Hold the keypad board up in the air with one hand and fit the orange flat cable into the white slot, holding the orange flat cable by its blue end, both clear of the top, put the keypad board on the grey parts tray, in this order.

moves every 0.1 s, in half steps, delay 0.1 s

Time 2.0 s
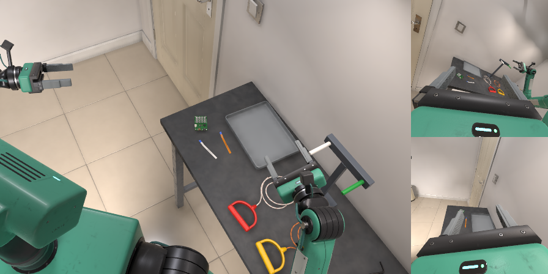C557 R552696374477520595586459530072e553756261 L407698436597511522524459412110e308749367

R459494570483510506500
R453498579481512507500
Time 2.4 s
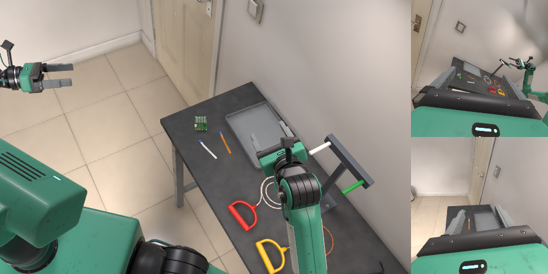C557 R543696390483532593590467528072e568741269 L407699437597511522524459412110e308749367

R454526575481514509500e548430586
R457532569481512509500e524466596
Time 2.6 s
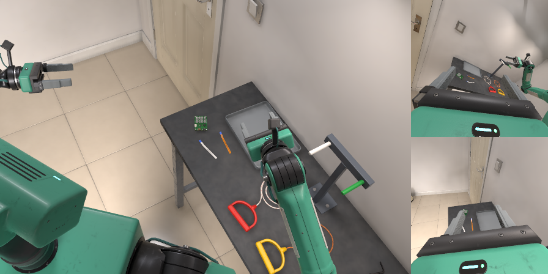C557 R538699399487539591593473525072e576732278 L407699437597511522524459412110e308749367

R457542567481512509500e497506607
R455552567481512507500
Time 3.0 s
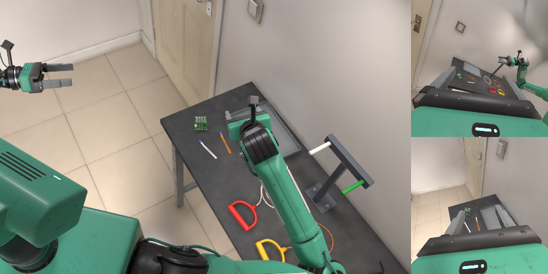C557 R529709414492551586596482520072e577730300 L407698437597511522524459412110e308749367

R455570557483510506500
R459574554485510506500
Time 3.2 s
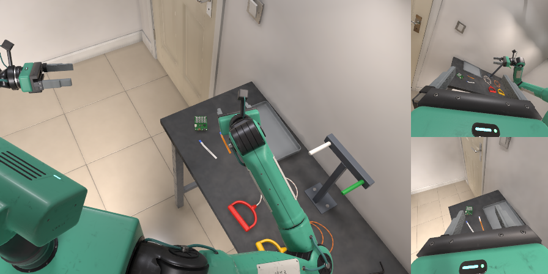C557 R524717422494557582597485517072e572735310 L407699437597511522524459412110e308749367

R461578550485510506500
R462578548487508506500
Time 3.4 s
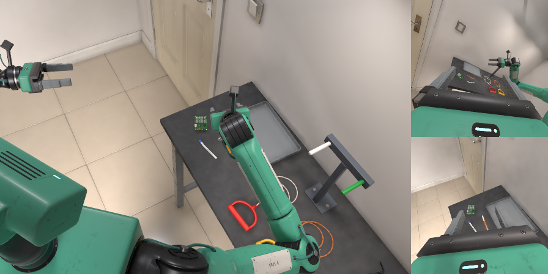C557 R520725428496561579598489514072e567740317 L407699437597511522524459412110e308749367

R464582547487508506500
R466584543487508506500
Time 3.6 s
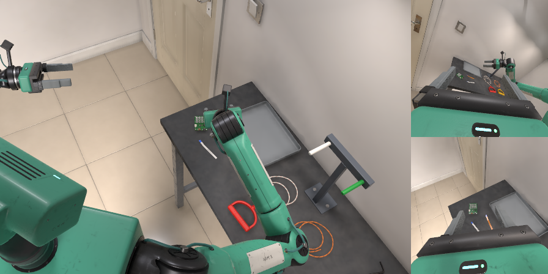C557 R516734434496565576599492512072e562744323 L407699437597511522524459412110e308749367

R465584541487508506500
R467586541489508506500
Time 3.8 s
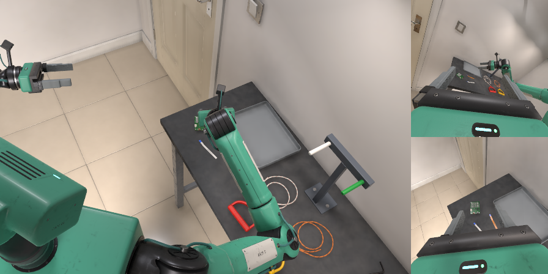C557 R512744439497569572599494509072e557747327 L407699437597511522524459412110e307749367

R469586539489508506500
R471584536488508504500
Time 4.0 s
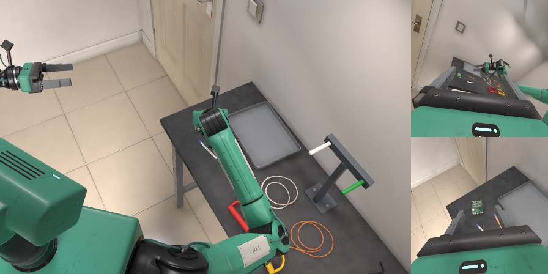C557 R508754444498572569600497506072e551751330 L407699437597511522524459412110e308749367

R476582534492506503500
R484578531496504503500
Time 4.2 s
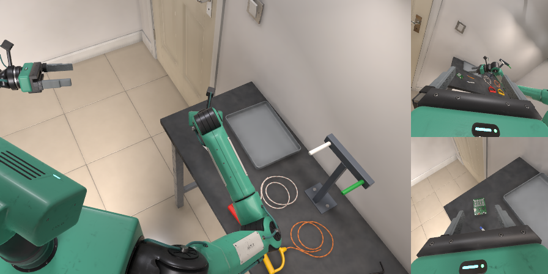C557 R505763448499575566600499503072e546753333 L407699437597511522524459412110e308749367

R493568523498502502500
R499554518
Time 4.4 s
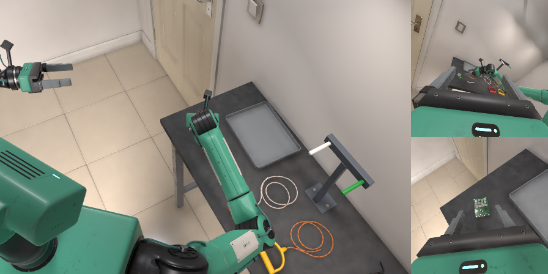C557 R503772451499576565600500502072e542755335 L407699437597511522524459412110e307749367

R500538512500500500500
R501520506
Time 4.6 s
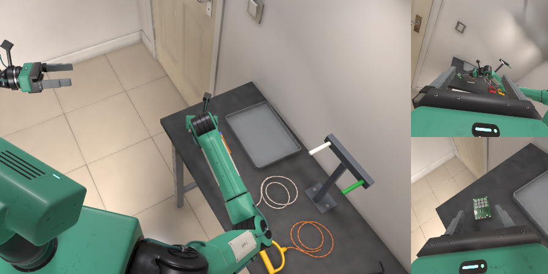C557 R503778454499576564600500502072e540757335 L407699437597511522524459412110e307749367

R500508502
hold
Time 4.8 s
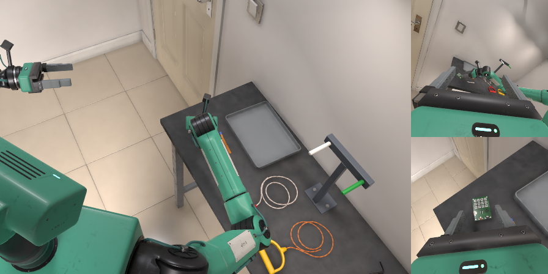C557 R503779454499577564600500502072e540757335 L407699437597511522524459412110e307749367

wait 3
R502496498
R503496495
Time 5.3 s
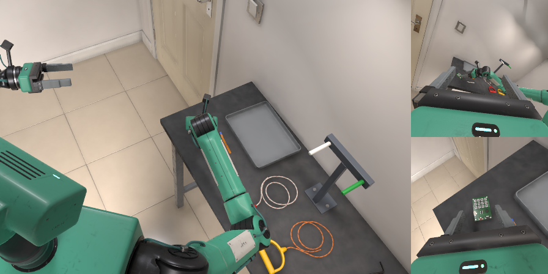C557 R503780454499576564600500502072e539757335 L407699437597511522524459412110e307749367

hold
hold
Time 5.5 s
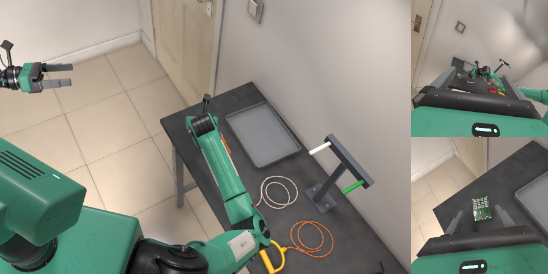C557 R503779454499576564600500502072e540757335 L407699437597511522524459412110e308749367

hold
R500502500
R500508502
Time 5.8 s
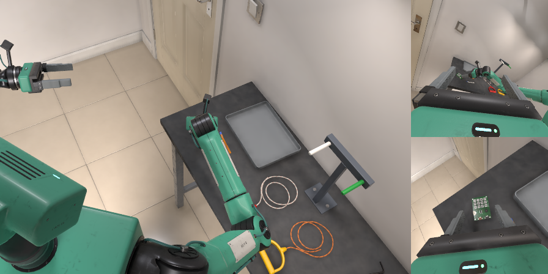C557 R503779454499576564600500502072e540757335 L407699437597511522524459412110e308749367

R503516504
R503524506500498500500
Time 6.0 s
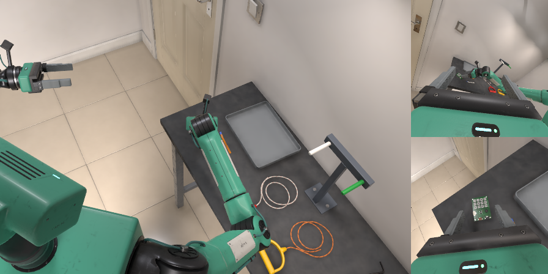C557 R503780455499576564600500502072e539757335 L407699437597511522524459412110e308749367

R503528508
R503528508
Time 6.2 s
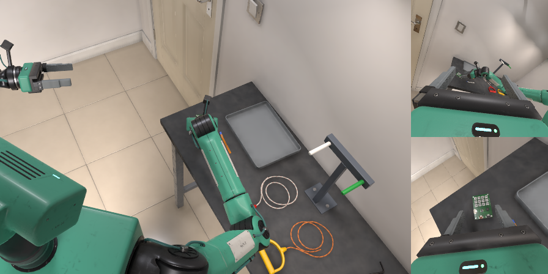C557 R504783455498577564600500503072e539758335 L407698437597511522524459412110e308749367

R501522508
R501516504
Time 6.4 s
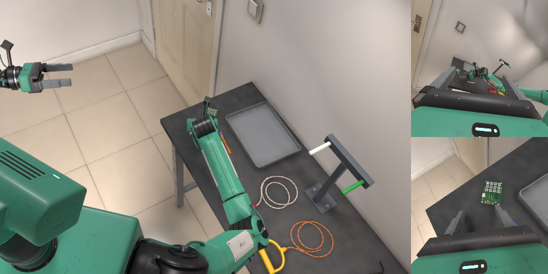C557 R504786457498577564600500503072e538758335 L407699437597511522524459412110e308749367

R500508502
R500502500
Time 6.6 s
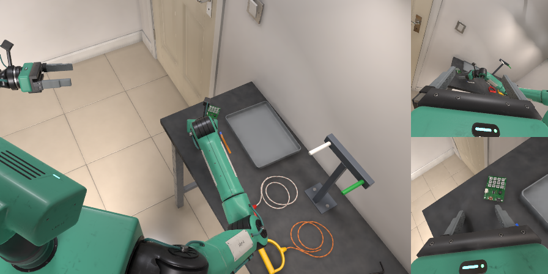C557 R504788458498577564600500503072e537759335 L407699437597511522524459412110e308749367

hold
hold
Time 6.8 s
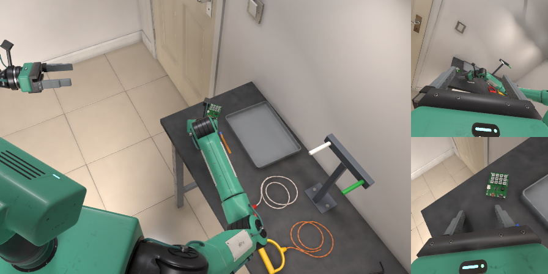C557 R504789458498577564600500503072e537759336 L407698437597511522524459412110e308749367

R502492498
R502486498
R504478501500502500500
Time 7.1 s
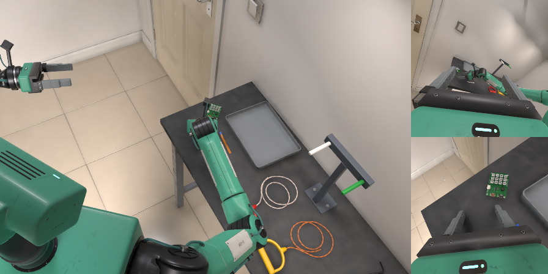C557 R504789458498577564600500503072e537758336 L407699437597511522524459412110e307749367

R509472507500506500500
R516472514500514500500
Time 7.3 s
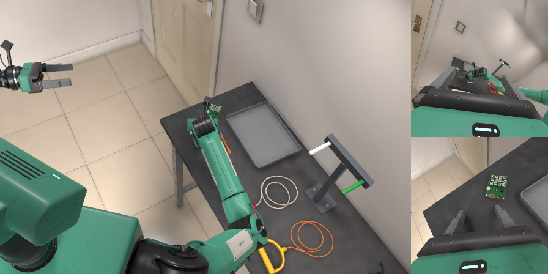C557 R504787458499577564600500502072e538758336 L407699437597511522524459412110e307749367

R523478521500522500500
R530486530500528500500e482488533
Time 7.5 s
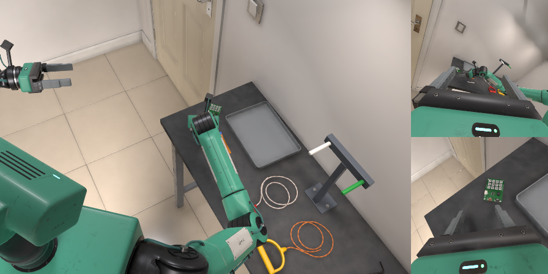C557 R506784460502577564600500498072e537757338 L407698437597511522524459412110e307749367

R539494535500532500500e489478540
R537502535500530500500e491474540
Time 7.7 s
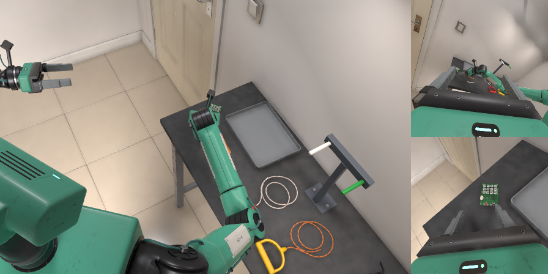C557 R509782463508577564599500487072e535756341 L407699437597511522524459412110e308749367

R533512532500526500500e497470537
R526518525502518500500e500474530
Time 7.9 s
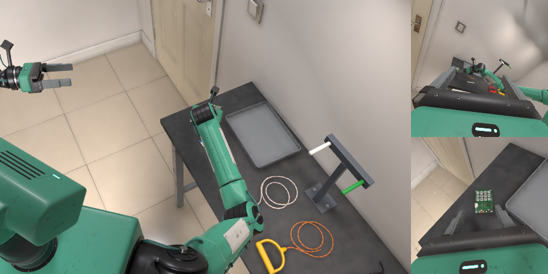C557 R513783467515577562597500476072e534753346 L407699437597511522524459412110e308749367

R519520518502510500500e499482522
R510520511e498486516
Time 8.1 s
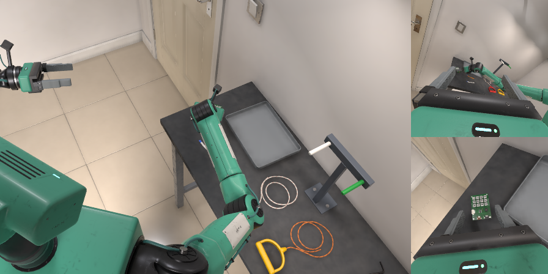C557 R516785471520577561595500469072e535750349 L407699437597511522524459412110e307749367

R503514508e500488512
R503510504e503488510
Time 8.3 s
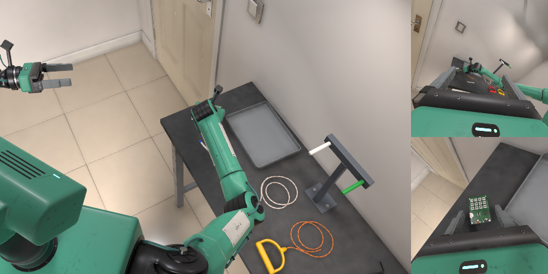C557 R517788472521577561594500467072e535749350 L407699437597511522524459412110e307749367

Re505490509
R502500498
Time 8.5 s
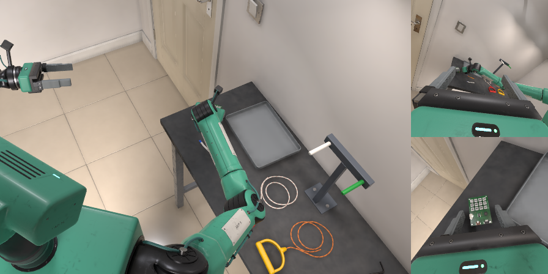C557 R517789473521577561594500467072e535748351 L407699437597511522524459412110e307749367

R502498498
hold
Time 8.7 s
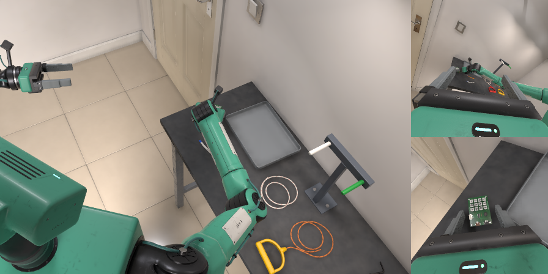C557 R517789473521577561594500467072e536747351 L407699437597511522524459412110e307749367

hold
R500498498500500500460
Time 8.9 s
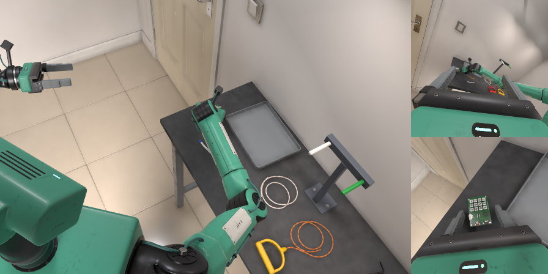C557 R517789473521577561594500467072e536747351 L407698437597511522524459412110e307749367

R500498498500500500460
R500498498500500500460
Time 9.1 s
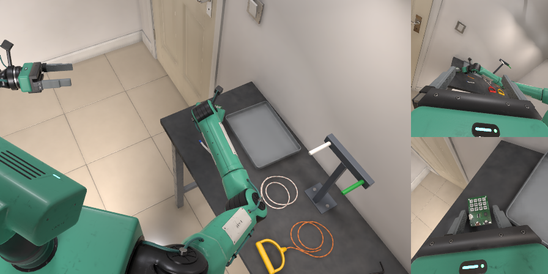C557 R517789473521577561594500467052e536747351 L407698437597511522524459412110e307749367

R502498498500500500490
R502496498500500500490 L501498496500500500460
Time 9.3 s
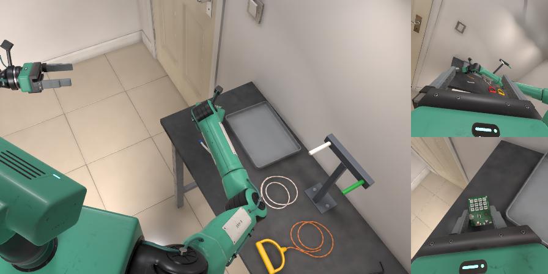C557 R517789473521577561594500467050e536747351 L407699437597511522524459412110e307749367

R502490498500500500490e505490505 L508502497500502500500
R500482498e511482509 L514508496502506500500
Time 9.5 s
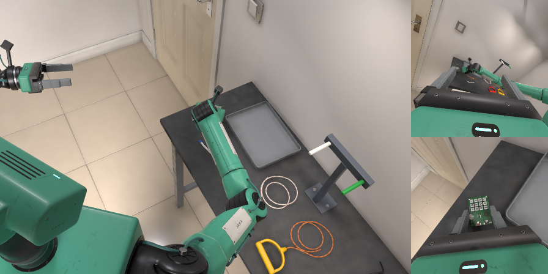C557 R517789473521577561594500467050e536747351 L407699437597511522524459412096e307749367

R497468496e519474509 L525518494502512498500
R495456493500496502500e530464510 L538528495502518498500
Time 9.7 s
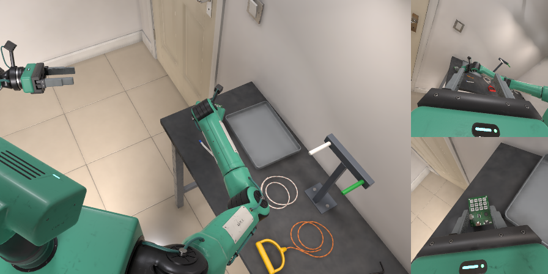C557 R517787473521577561594500467050e538745352 L409700436598510518521459411070e309749367

R486452486499488504500e537462503 L550536493504524497500
R475454477499482506500e533474493 L557544492504528497500
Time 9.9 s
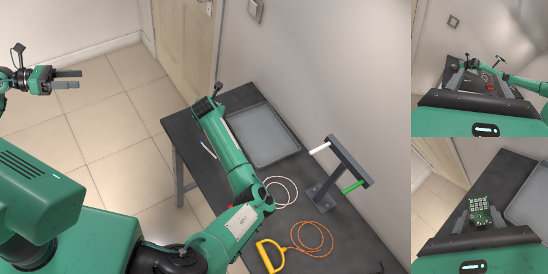C557 R516782472519577561595501469050e541742352 L413704436599509511514460409070e313752369

R463460465499474508500 L561550489504530497500
R453462456497468508500 L559550490504532497500
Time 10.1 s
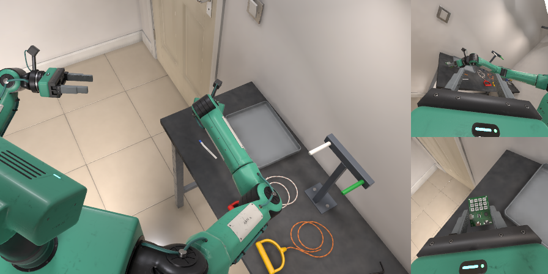C557 R513777469512577562597503477050e545739352 L420710436600508500503461408070e319755371

R449466451497464510500 L557550490504530497500
R446466449497462510500 L553552492504530497500
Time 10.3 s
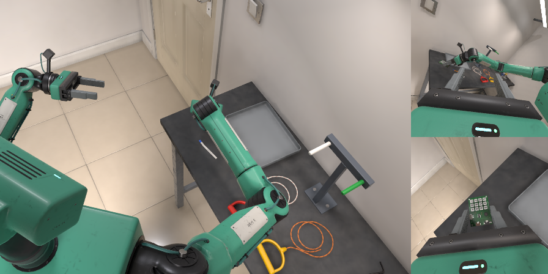C557 R507773464502578562599506490050e549738349 L426715435599507488491462408070e326757374

R446464447497462510500 L551552493504532497500
R446464445497464510500 L550552493504530497500
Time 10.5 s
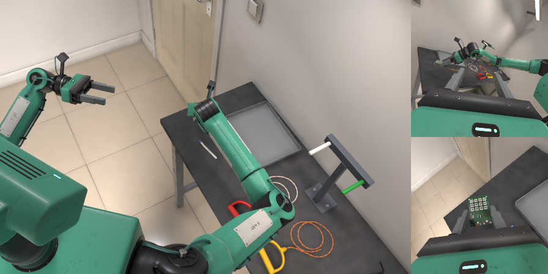C557 R502770459490579561599509504050e553737345 L432721434597506476480463409070e332758376

R447464441497464510500 L548554493504530497500
R447464439497462510500 L546552494504530497500
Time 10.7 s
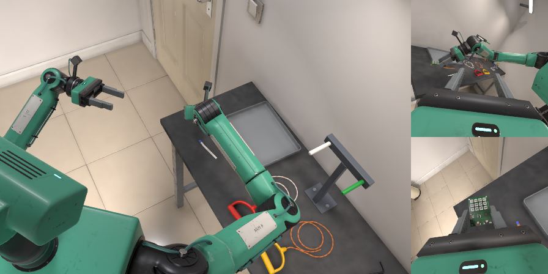C557 R496766453479579558598513517050e556735343 L437727434594505465469465412070e339759379

R449462437497462510500 L544552494506530497500
R448462435497462510500 L542552494506530497500
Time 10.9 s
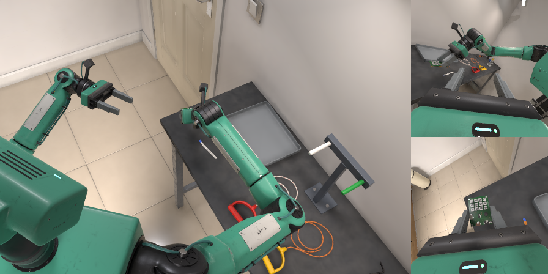C557 R490762446469578554594517530050e559734341 L442733433589504454458466416070e345758382

R448462433497462510500 L542548494504528497500
R452462432497464510500 L539540490502524500500
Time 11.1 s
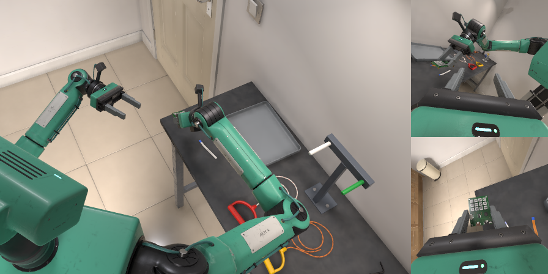C557 R485758439459577548588520543050e561733338 L447739433583504444448468420070e352757385

R454460430497464510500 L536530483502516500500
R453460428497462510500 L535520477502510500500
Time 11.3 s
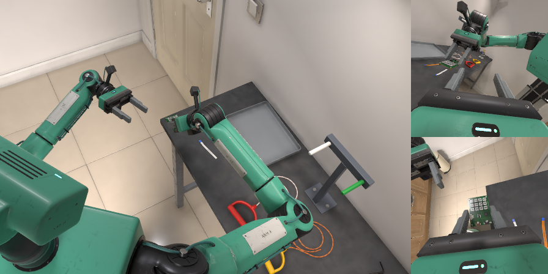C557 R480754431450576541581524554050e563732337 L452744432578504438441469425070e358756388

R459462435497466508500 L531510475502506500500
R466468444497472506500 L523502479
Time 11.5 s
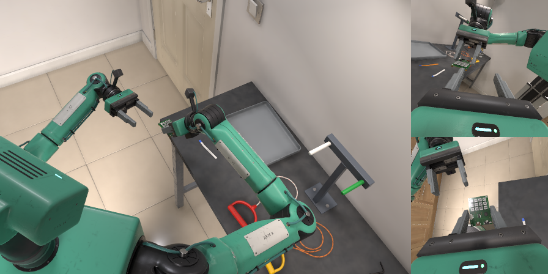C557 R475750424442574533571527565050e564731335 L456746429576504435439470427070e362756388

R476478461499480506500 L516500484
R486486476499488504500 L509500491
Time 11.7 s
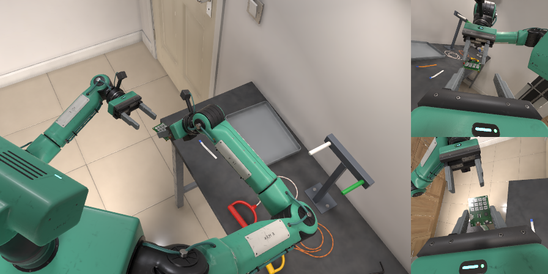C557 R472747418437573527564529571050e565730335 L458746427576504435439470427070e364756388

R492492487498494502500
L499498496
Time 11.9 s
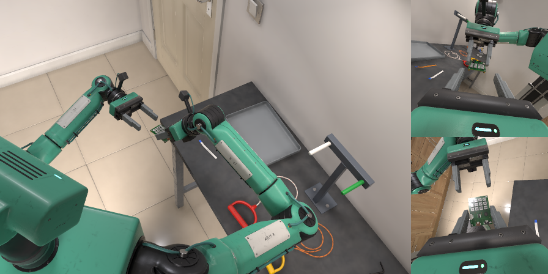C557 R471746416436572524561530573050e565730335 L459746427576504435439470427070e364757387

hold
hold
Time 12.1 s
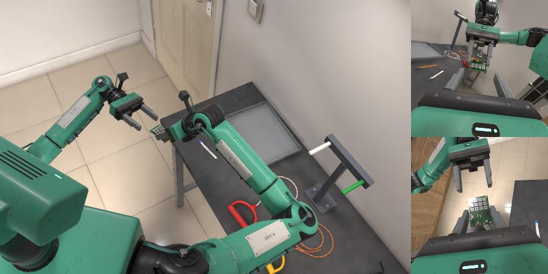C557 R471746416435572524561530573050e565730335 L459746427576504435439470427070e364757387

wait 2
L495496497
R496498499
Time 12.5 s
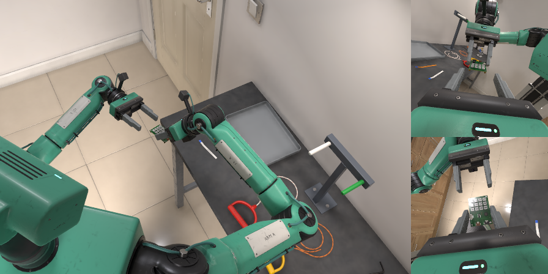C557 R471746416435572524561530573050e565730335 L459746426576504435439470427070e364757387

hold
hold
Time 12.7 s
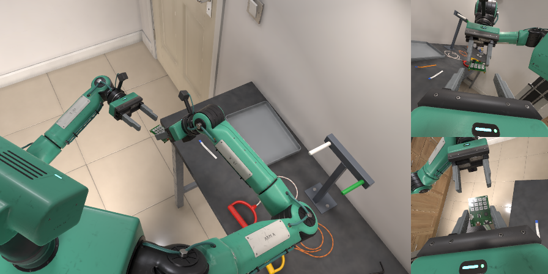C557 R471746416435572524561531573050e565730335 L459746426576504435439470427070e364757387

hold
L501498496
L505500495
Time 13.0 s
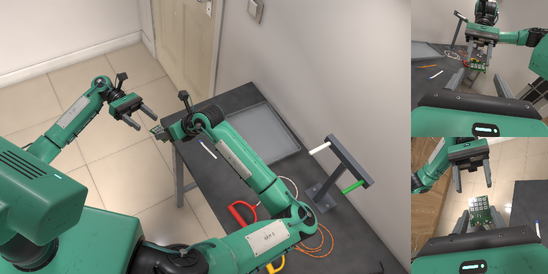C557 R471746416435572524561531573050e565730335 L459746426576504435439470427070e364757387

L511502492
L515502490500502502500
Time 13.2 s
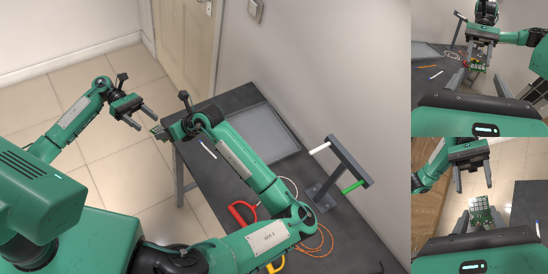C557 R471746416435572524561530573050e565730335 L459746426576504435439470427070e364757387

L520502485
L522502483e522504495
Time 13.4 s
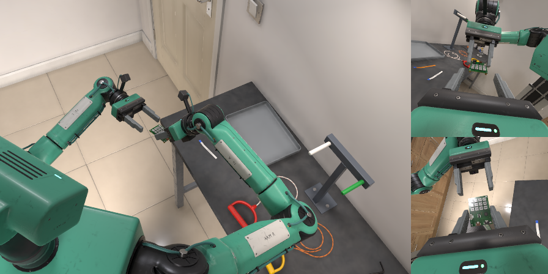C557 R471746416435572524561530573050e565730335 L461747425575504434438469427070e365757387

L520500483
L514498486
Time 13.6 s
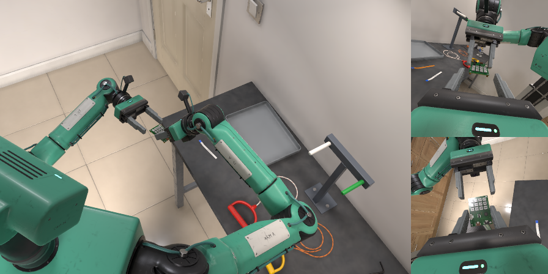C557 R471746416435572524561530573050e565730335 L464747423575505434438469428070e367758386

L509498489
L505500491
